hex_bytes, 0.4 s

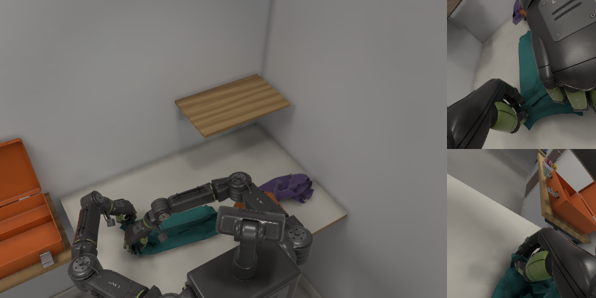R -264 1384 858, -1 100 0, -95 -1 -32, 2, tips 16 43 122, 21 60 125, 4 60 125, -13 56 121, -28 58 109. L -324 1381 978, 0 100 0, -80 0 -61, 0, tips 16 -44 121, 22 -59 124, 4 -59 124, -13 -56 122, -27 -58 109. Base. Camera 1429, 3 70 72, 100 -5 0

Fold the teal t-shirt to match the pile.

7EE6AE60D765807810FFF80080D7F98008008008008008007FE7F37F880080080086E68E60F7CF7FF7FFFEB800800800800800800800800800800800800800800800800800800
